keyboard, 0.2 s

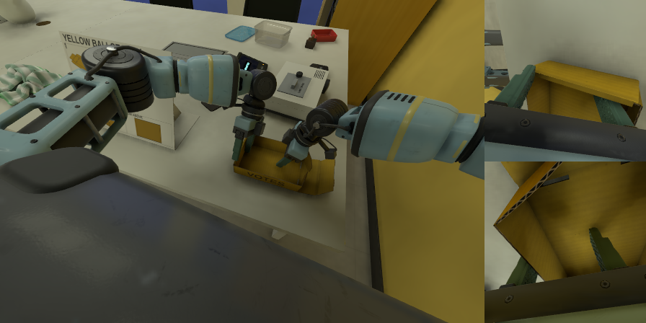R 140 461 316, -27 95 14, -36 4 -93, 62. L 0 434 311, -23 86 -46, 45 51 73, 77. Camera 1228, 0 84 54, 100 0 0

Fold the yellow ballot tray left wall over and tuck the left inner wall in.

R> a6 r8 w2 x1 L> d6 r9 s2 x1
